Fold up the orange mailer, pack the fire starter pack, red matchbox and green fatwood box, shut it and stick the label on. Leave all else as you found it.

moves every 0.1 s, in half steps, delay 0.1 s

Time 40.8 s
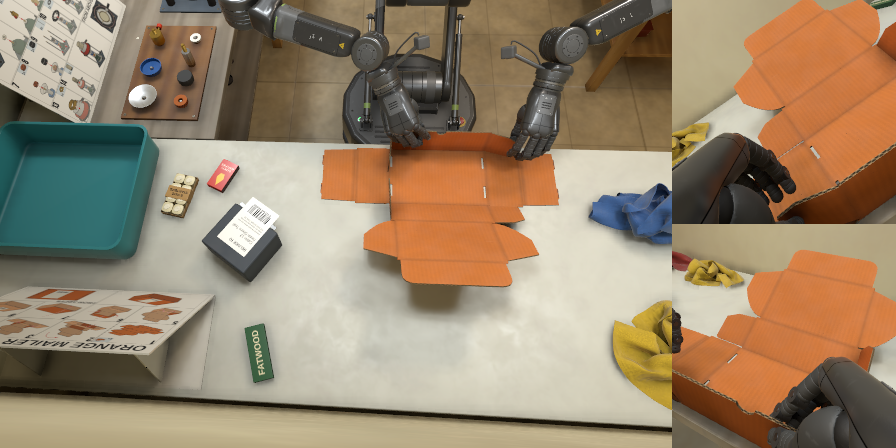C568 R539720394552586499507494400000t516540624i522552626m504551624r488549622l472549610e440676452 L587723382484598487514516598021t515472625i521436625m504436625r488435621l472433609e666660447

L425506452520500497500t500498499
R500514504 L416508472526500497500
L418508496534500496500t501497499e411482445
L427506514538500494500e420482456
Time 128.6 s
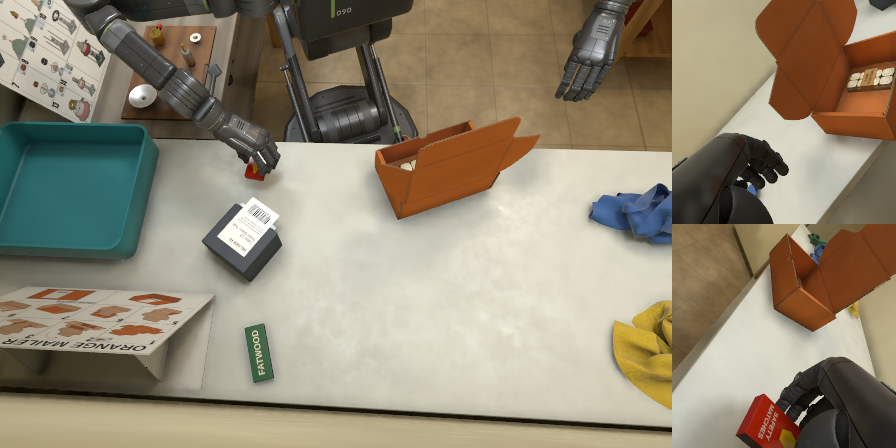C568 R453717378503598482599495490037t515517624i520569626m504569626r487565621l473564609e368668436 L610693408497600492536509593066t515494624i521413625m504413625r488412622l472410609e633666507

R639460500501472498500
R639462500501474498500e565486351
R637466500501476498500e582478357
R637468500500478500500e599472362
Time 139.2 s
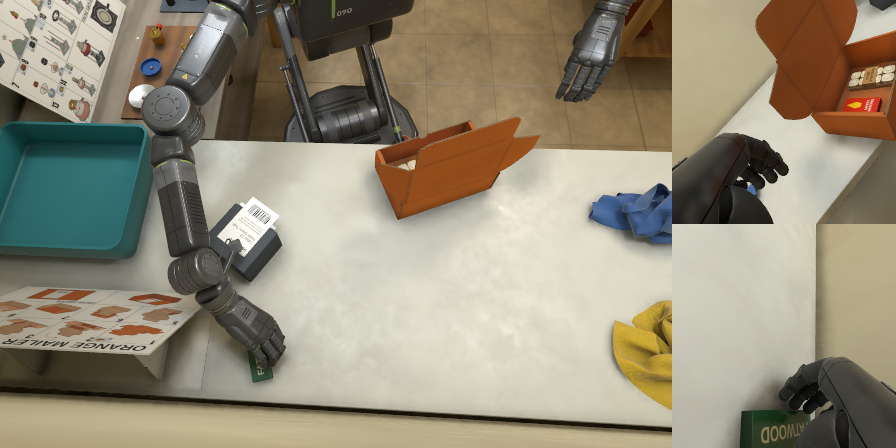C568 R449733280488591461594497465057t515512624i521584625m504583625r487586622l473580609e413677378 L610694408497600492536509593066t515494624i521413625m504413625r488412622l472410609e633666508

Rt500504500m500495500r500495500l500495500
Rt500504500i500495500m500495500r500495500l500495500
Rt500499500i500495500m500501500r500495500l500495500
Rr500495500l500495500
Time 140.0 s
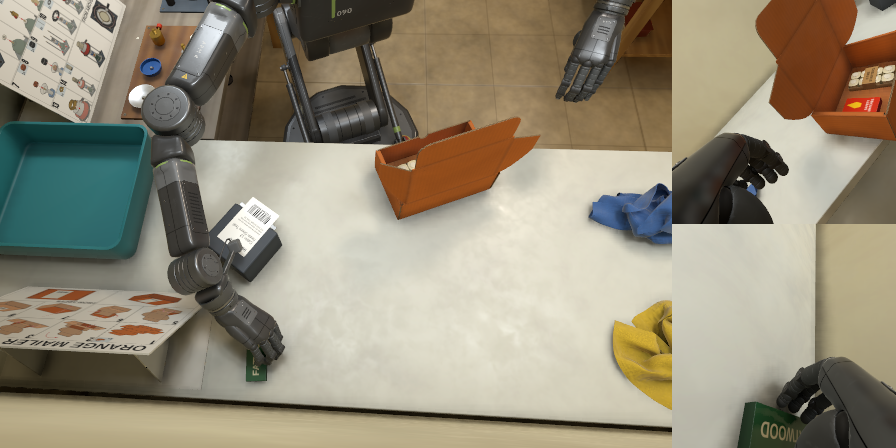C568 R449733280488591461594497465050t515513624i521576625m504580625r487574622l473567609e413677378 L610694408497600492536509593066t515494624i521413625m504413625r488412622l472410609e633666508

Rr500494500l500495500
Ri500495500r500494500l500495500
Ri500495500r500494500l500495500
Ri500495500r500494500l500495500
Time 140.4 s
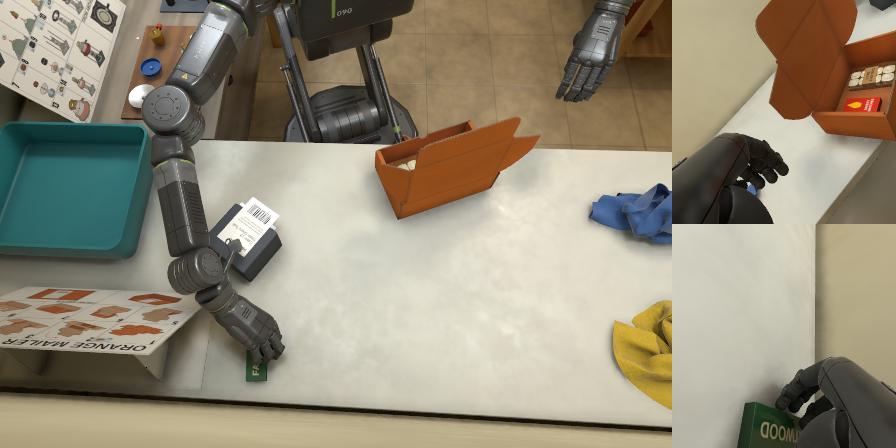C568 R450733280488591461594497465048t515513624i521572625m504580625r487566622l473561609e413677378 L610694408497600492536509593066t515494624i521413625m504413625r488412622l472410609e633666508

Ri500495500r500494500l500495500
Ri500494500r500494500l500495500
Rr500494500l500496500
Rt500503500i501498500r500497500l499499500
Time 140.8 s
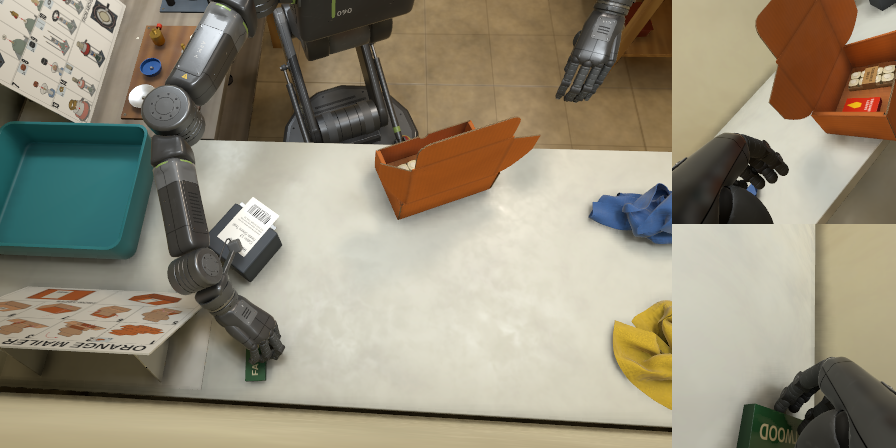C568 R450733280488591461594497465047t515512624i520569626m504580625r487559622l473555609e413677378 L610694408497600492536509593066t515494624i521413625m504413625r488412622l472410609e633666508

Rt501509500i500497499m500498500r500511500l500516500
Rt501515499i500494498m500497499
Rt501517498i500491498m500496499
Rt501514498i500490498
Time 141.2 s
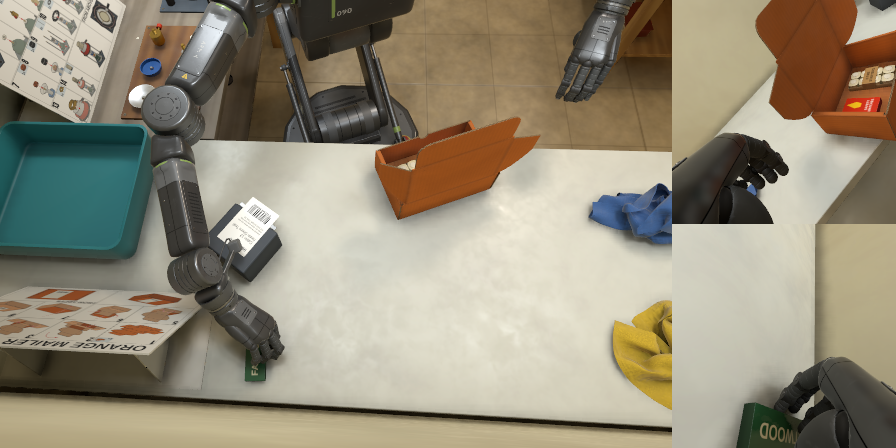C568 R449733280488591461594497465042t515517624i521569626m504578625r487567622l473568609e413677378 L610694408497600492536509593066t515494624i521413625m504413625r488412622l472410609e633666508

Rt501515498i500488498m500496500r500498500l500499500
Rm500496500l500498500
hold
Ri500488497
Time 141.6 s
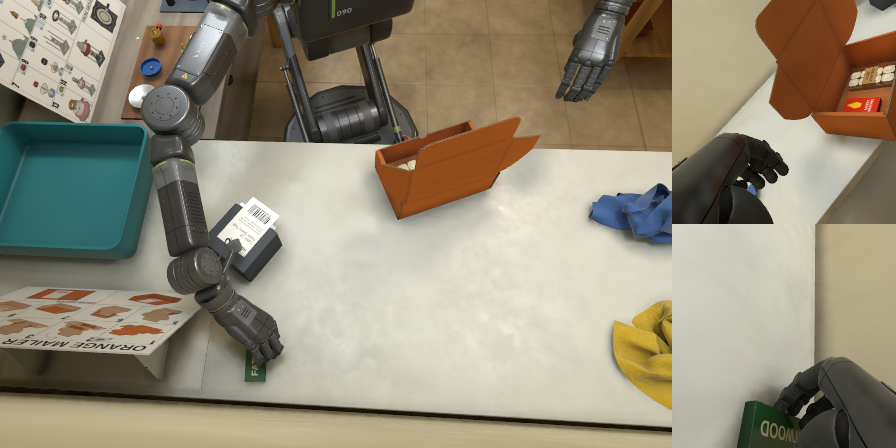C568 R449732280488591461594497465040t515518624i521569626m504575625r487566622l473568609e413677378 L610694408497600492536509593066t515494624i521413625m504413625r488412622l472410609e633666508

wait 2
R499488502
R500470506
R506432519t501513498i500487497m500498500
R514400541500498500500t501511498i499488497m499500500
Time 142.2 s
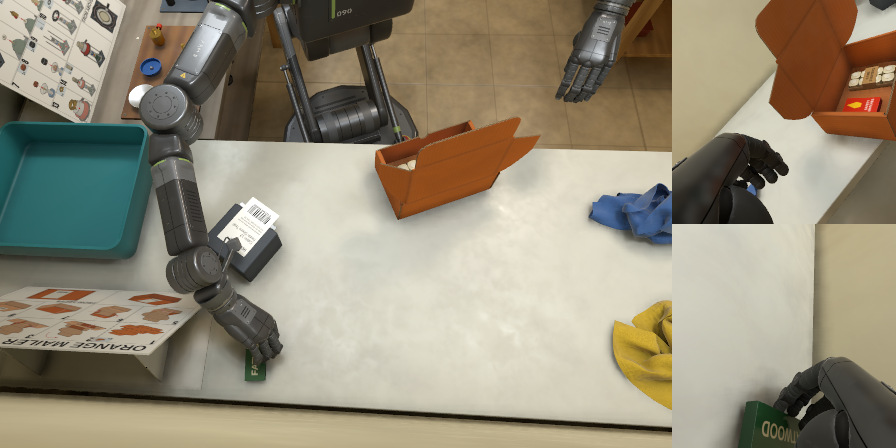C568 R450728281488591461594498465039t515518625i521569626m505575625r487566622l473568609e411675379 L610694407497600492536509593066t515494624i521413625m504413625r488412622l472410609e633666508

R523396569500494500500e435444535
R528414594501490498500e428454545
R532438612503486499500t501513498m500499500e431466548
R534450617503484499500t501514498i500487497
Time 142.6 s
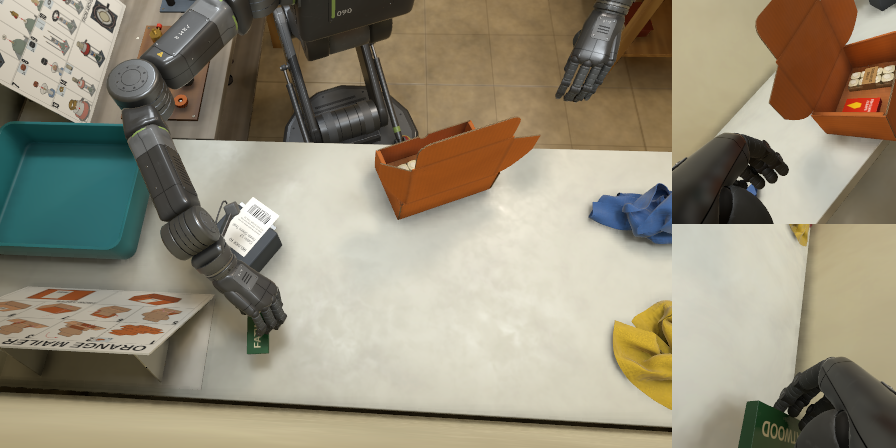C568 R454712294490591460595497469040t515517624i521569626m504575625r487566622l473568609e401667385 L610693408497600492536509593066t515494624i521413625m504413625r488412622l472410609e633666508

R539458623504482499500t501516497i500486496
R539466623507482498500m501499499
R540474625507480498500
R538478625507478498500m500498499
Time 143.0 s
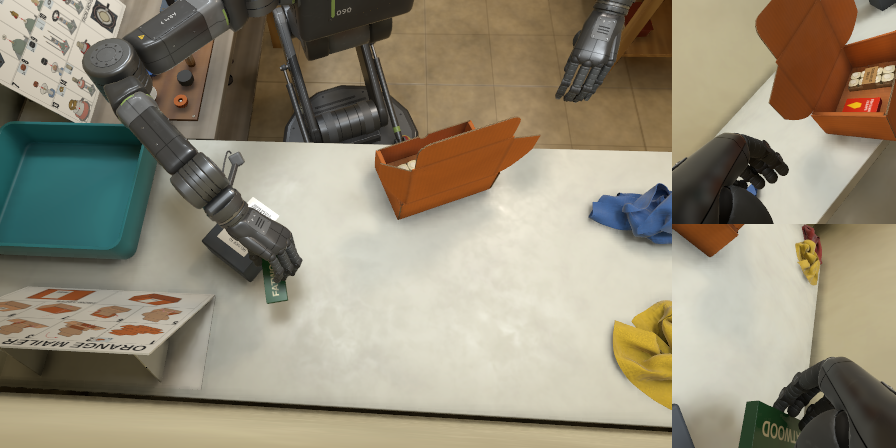C568 R462705319495592462598498481039t514518624i522569626m504575625r487566622l473568609e388664396 L610693408497600492536509593066t515494624i521413625m504413625r488412622l472410609e633666508

R540484625509478499500
R542488626509478499500e475494530
R547492623509478499500
R550492622509478499500
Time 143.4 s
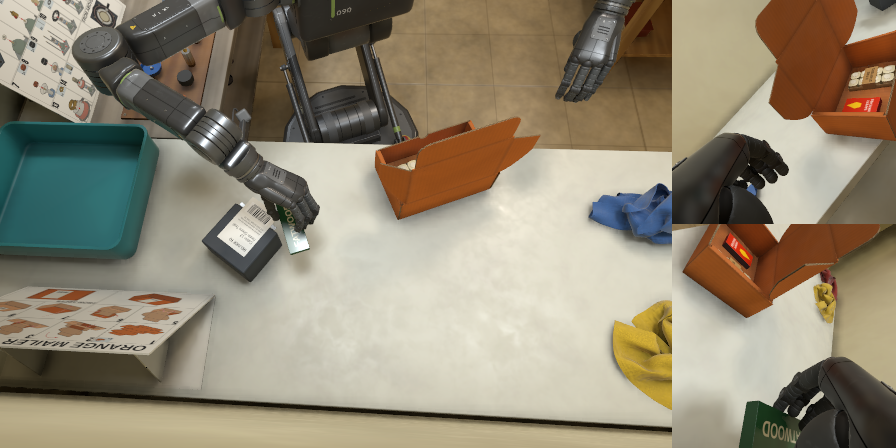C568 R470702343501594466600498495039t514518624i522569626m504575624r487566622l473568609e383663402 L610694408497600492536509593066t515494624i521413625m504413625r488412622l472410609e633666507

R557494618509478499500
R565494615508480501500t502515497
R579498605506482500500
R590498596504484499500e541482453
